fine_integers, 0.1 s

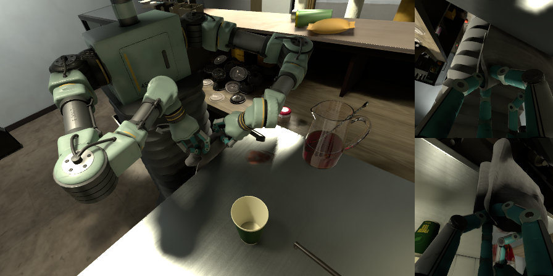R 312 -13 1007, 22 15 -96, -20 97 11, 14, tips 0 5 144, 16 12 144, -14 15 144. L 297 106 1008, -72 -9 -68, 63 -50 -60, 13, tips 0 19 144, -7 1 143, -17 -7 144. Camera 769 -218 1519, -65 35 -68, 59 79 -15
31248,-1285,100695,-2664,28875,1919,1427,0,501,14364,1574,1211,14430,-1402,1500,14430,29675,10647,100828,-22419,-13562,10388,1308,0,1850,14354,-652,77,14314,-1734,-661,14422

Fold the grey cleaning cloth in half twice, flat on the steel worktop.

32797,-1151,99608,-2657,28138,1950,1764,0,2504,12750,-1126,-688,12428,987,-591,12508,31176,10916,99710,-22324,-13555,10377,1789,0,-238,13219,-3057,1712,11657,1127,697,12493
